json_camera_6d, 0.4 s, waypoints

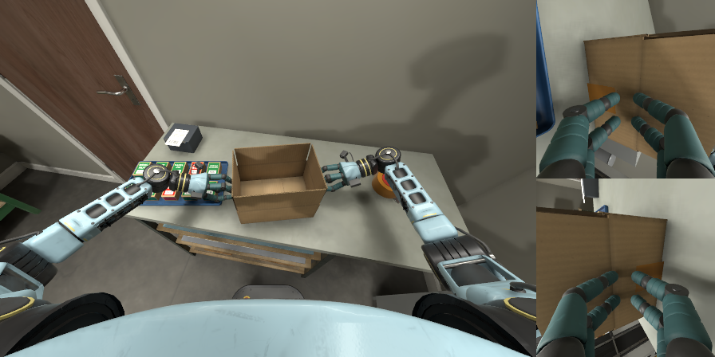R 179 14 636, -89 32 32, 44 48 76, 17, tips 19 -17 131, 19 16 131, -19 15 131, -19 -15 131. L -129 39 618, 89 18 42, 44 -55 -71, 16, tips 19 17 131, 19 -15 131, -19 -15 132, -19 16 131. Base. Head 0 55. Camera 618, 0 -57 -82
{"right": {"position": [0.179, 0.014, 0.636], "rotation": [-0.094, -0.819, 0.566, 0.442, 0.475, 0.761], "gripper": 0.017, "thumb": [0.019, -0.017, 0.131], "index": [0.019, 0.016, 0.131], "middle": [-0.019, 0.015, 0.131], "ring": [-0.019, -0.015, 0.131]}, "left": {"position": [-0.129, 0.039, 0.618], "rotation": [-0.105, -0.817, 0.567, 0.442, -0.549, -0.710], "gripper": 0.016, "thumb": [0.019, 0.017, 0.131], "index": [0.019, -0.015, 0.131], "middle": [-0.019, -0.015, 0.132], "ring": [-0.019, 0.016, 0.131]}, "base": [0.000, 0.000, 0.000], "head": [0.001, 0.960]}

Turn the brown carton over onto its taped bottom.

{"right": {"position": [0.172, 0.019, 0.643], "rotation": [-0.102, -0.815, 0.570, 0.451, 0.473, 0.757], "gripper": 0.004, "thumb": [0.019, -0.015, 0.132], "index": [0.019, 0.015, 0.131], "middle": [-0.019, 0.014, 0.131], "ring": [-0.019, -0.024, 0.133]}, "left": {"position": [-0.123, 0.043, 0.625], "rotation": [-0.104, -0.815, 0.570, 0.449, -0.549, -0.705], "gripper": 0.003, "thumb": [0.019, 0.015, 0.131], "index": [0.019, -0.015, 0.131], "middle": [-0.019, -0.015, 0.132], "ring": [-0.019, 0.026, 0.134]}, "base": [0.000, 0.000, 0.000], "head": [0.001, 0.960]}
